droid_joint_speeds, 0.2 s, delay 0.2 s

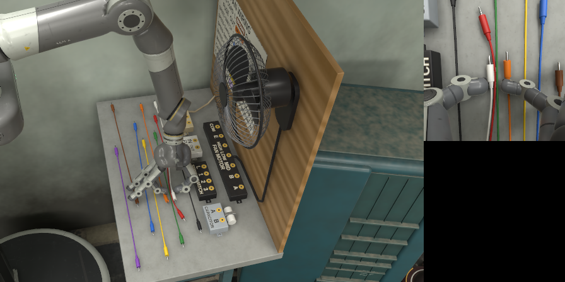R joints 6 71 7 97 133 -40 70, 519 -107 6, -15 -37 -92, -98 19 9, 17, tips 0 -21 156, 30 123 159, 0 19 159, -30 123 159. Torso joints 957. Base. Camera 222 -960 1211, 30 61 -73, 93 -37 7

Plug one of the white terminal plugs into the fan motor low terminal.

[0.00, 0.00, 0.00, 0.00, 0.00, 0.00, 0.00, 0.91, 0.000, 0.023, 0.003, 0.000, 0.000, 0.000, 0.000, -0.025, 0.000, 0.000, 0.000, 0.000, 0.000, 0.000, 0.000, 0.00]
